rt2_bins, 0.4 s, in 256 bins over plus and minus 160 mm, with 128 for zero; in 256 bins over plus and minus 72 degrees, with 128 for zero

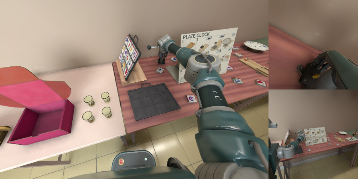R 795 -300 17, -5 -21 -98, 97 -24 0, 50, tips 16 14 124, 21 79 125, 4 79 125, -13 77 122, -27 77 109. Base. Head -5 52. Camera 130 -9 476, 62 -5 -79, -8 -100 0

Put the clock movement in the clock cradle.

0 128 128 146 128 128 128 160 127 129 127 128 128 128 128 128 128 128 128 128 128 127 128 128 128 128 128 128
